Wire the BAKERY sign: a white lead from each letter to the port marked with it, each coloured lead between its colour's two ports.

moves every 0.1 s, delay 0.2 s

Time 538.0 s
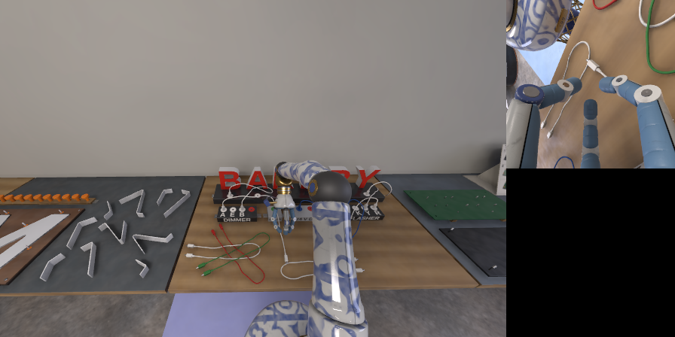C535 R532660355500573432501569573025t500480646i518510646m482510647e545575329

hold
hold
hold
R500504495
R500507488
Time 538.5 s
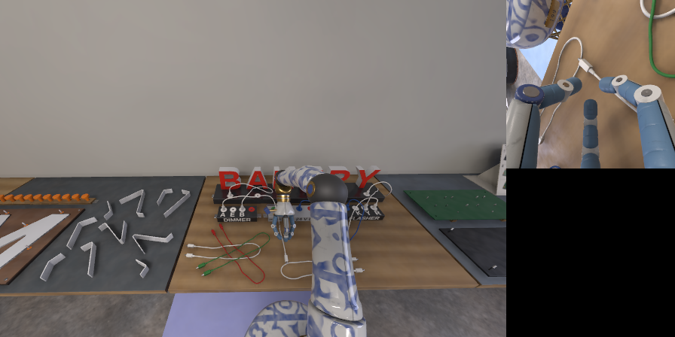C535 R532664355500573432500568573025t500480646i518510646m482510647e545575330

R500511479
R500515474
R500516476
R500515482
R500513488
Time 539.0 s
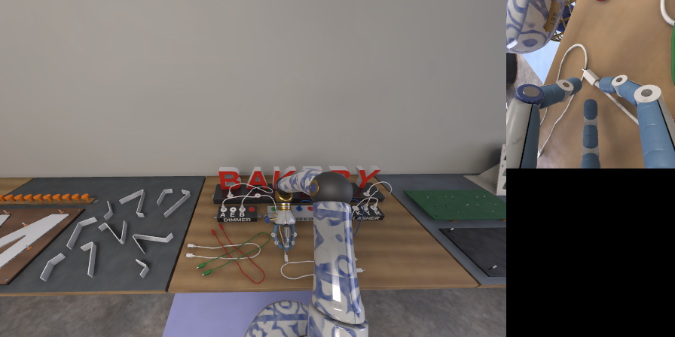C535 R532670344500573432500568573025t500480646i518510646m482510647e546572327

R500510493
R500507496
R500505498
hold
hold
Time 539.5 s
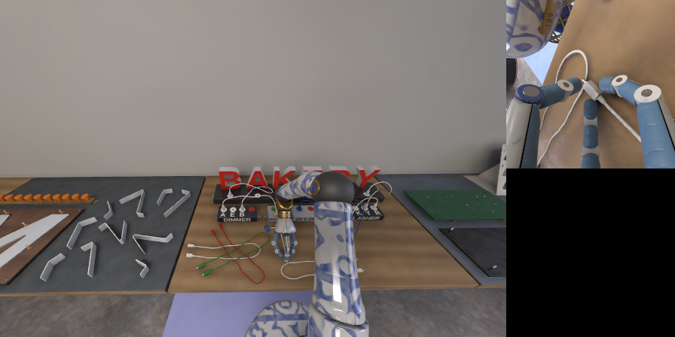C535 R532674340500573432500568573025t500480646i518510646m482510647e547572327

hold
R500502500500499501500t500504500i496498500m504498500
R500503500
R500503500500500500500m504498500
Rt500504500i496498500m504498500
Rt500504500m504499500
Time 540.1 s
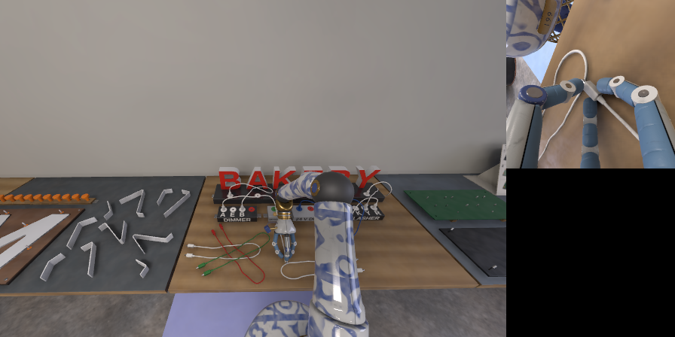C535 R532675340500573432499568573018t500483646i515508646m485508646e547572327

Ri497499500
R500500500t500500499i497499498m504499498
R500497500t500503498i493497496m507497496e504498498
R500493500t500504497i491496495m509496494
R501489499m509496495
